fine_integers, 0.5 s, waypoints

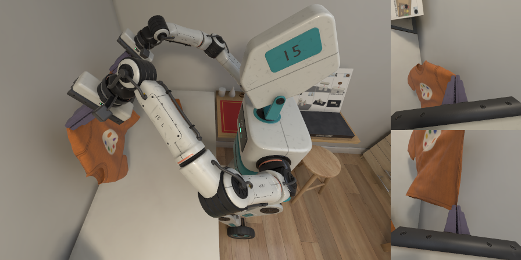R 690 -130 1269, 79 7 -61, 61 5 79, 2. L 658 210 1313, 80 7 -59, 58 10 81, 2. Base. Camera 309 506 1675, 4 -64 -77, -100 -8 1
69001,-12985,126921,16083,17578,8706,219,65809,21046,131297,15489,17688,8580,188,0,0,0

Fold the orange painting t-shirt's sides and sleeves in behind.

68997,-12991,126938,16072,17565,8713,110,65802,21054,131314,15479,17685,8588,0,1,-2,-4
